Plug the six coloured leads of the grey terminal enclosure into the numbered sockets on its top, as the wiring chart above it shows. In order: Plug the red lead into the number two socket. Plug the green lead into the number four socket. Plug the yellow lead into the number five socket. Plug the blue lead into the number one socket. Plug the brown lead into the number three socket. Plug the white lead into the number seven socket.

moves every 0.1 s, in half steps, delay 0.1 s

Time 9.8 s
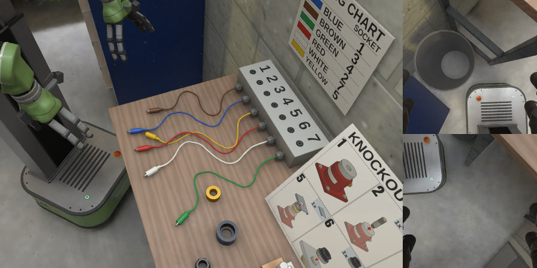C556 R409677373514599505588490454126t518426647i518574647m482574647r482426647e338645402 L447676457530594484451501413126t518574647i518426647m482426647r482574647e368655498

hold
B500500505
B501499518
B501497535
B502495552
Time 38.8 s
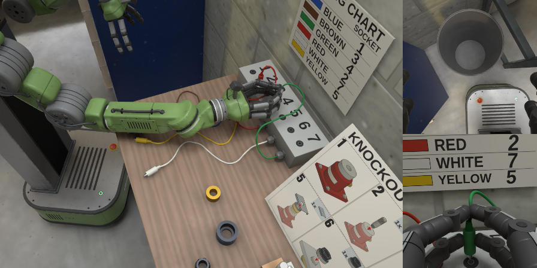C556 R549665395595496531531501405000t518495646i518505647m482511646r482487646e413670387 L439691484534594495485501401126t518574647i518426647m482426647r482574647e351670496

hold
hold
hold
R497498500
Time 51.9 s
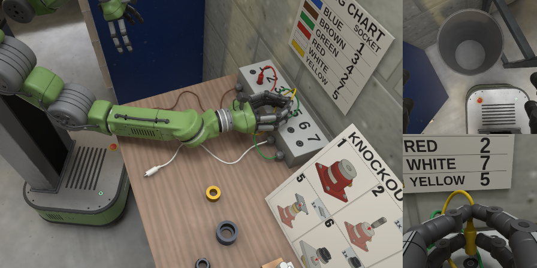C556 R552665385596496526526500403000t518497647i518507647m482512646r482488646e415667385 L439692484534594496485501401126t518574647i518426647m482426647r482574647e351670496

hold
R497502500
R502502493
R503500490
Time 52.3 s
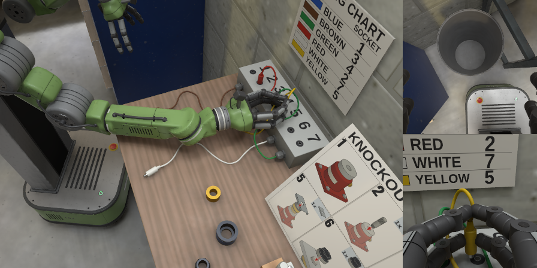C556 R551665386596496526526500403000t518497647i518507647m482512646r482489646e415668385 L439691484534594496485501401126t518574647i518426647m482426647r482574647e351670496

R501496492
hold
R499496498
hold
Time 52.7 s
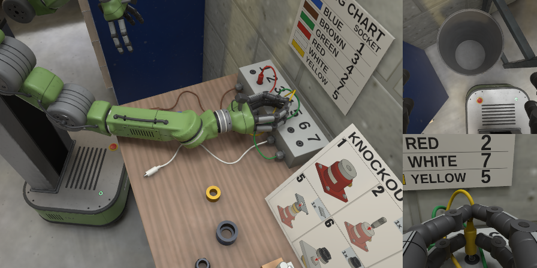C556 R552665384596496526526500403000t518497647i518507647m482512646r482488646e416667384 L439691484534594496485501401126t518574647i518426647m482426647r482574647e351670496

hold
R498504501
R500508500
R500512500
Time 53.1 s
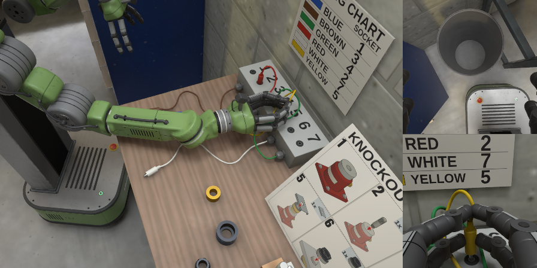C556 R552666384596496526526500403000t518497647i518507647m482512646r482488646e416667384 L439691484534594495485501401126t518574647i518426647m482426647r482574647e351670496

R497514500
R497524500
R497532500
R496538501
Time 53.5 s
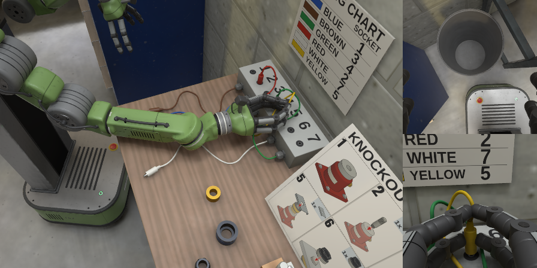C556 R552668384596495526526500403000t518497647i518507647m482512646r482488646e417667384 L439691484534594495485501401126t518574647i518426647m482426647r482574647e351670496

R496544501
R497536500
R497536500
hold
